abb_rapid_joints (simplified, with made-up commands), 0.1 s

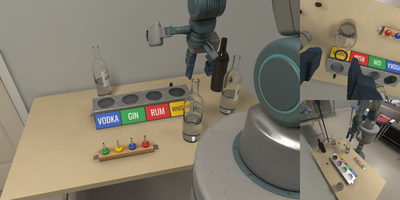R joints -3 22 139 0 4 6, 442 23 307, 25 1 -97, 5 100 3, 50. Torso joints 364. Base. Camera -203 285 717, 79 -14 -60, -21 -98 -5
MoveAbsJ [-3.2,22.4,139.1,0.0,3.7,6.3], v10, fine, tool0;
g_MoveTo 50.0;
Set_torso [363.9];
Set_base [0.0,0.0,0.0];

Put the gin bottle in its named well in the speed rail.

MoveAbsJ [-3.1,27.5,138.9,2.5,-1.2,3.8], v300, fine, tool0;
Set_base [0.1,-0.1,0.0];
